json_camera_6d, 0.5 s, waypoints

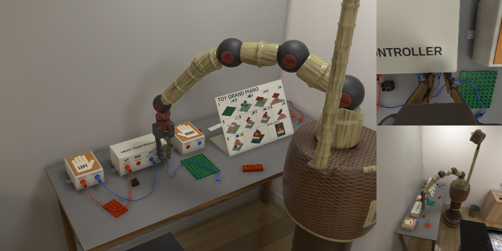R -110 143 1977, 1 86 51, 86 -27 43, 24. Base. Camera 1207, 0 -85 -52
{"arm": {"position": [-0.110, 0.143, 1.977], "rotation": [-0.514, -0.436, 0.739, 0.858, -0.274, 0.435], "gripper": 0.024}, "base": [0.000, 0.000, 0.000]}

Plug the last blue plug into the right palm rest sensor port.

{"arm": {"position": [-0.091, 0.122, 1.947], "rotation": [-0.653, -0.386, 0.651, 0.757, -0.349, 0.553], "gripper": 0.033}, "base": [0.000, 0.000, 0.000]}
